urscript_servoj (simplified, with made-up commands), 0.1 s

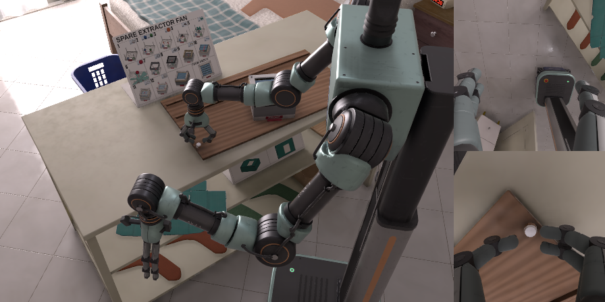R joints 28 1 57 1 -85 -3, 560 -247 39, 0 0 -100, 100 5 0, 26, tips 0 -22 129, 12 21 131, -12 21 130. L joints 21 14 94 15 -115 91, 512 318 192, 0 0 -100, 0 -100 0, 126, tips 0 75 145, 12 -74 147, -12 -74 147. Torso joints 853. Base. Camera 188 904 1214, 16 -68 -71, -98 -21 -2
right: servoj([0.4876, 0.0194, 0.9946, 0.0196, -1.4837, -0.0567])
right: rq_move(202)
right: set_thumb([0.000, -0.022, 0.129])
right: set_index([0.012, 0.021, 0.131])
right: set_middle([-0.012, 0.021, 0.130])
left: servoj([0.3688, 0.2463, 1.6352, 0.2535, -2.0011, 1.5881])
left: rq_move(0)
left: set_thumb([0.000, 0.075, 0.145])
left: set_index([0.012, -0.074, 0.147])
left: set_middle([-0.012, -0.074, 0.147])
set_torso([0.853])
set_base([0.000, 0.000, 0.0000])

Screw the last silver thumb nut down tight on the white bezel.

right: servoj([0.4959, 0.0171, 0.9729, 0.0168, -1.4698, -0.0883])
right: set_thumb([0.000, -0.022, 0.130])
set_base([0.000, 0.000, 0.0001])
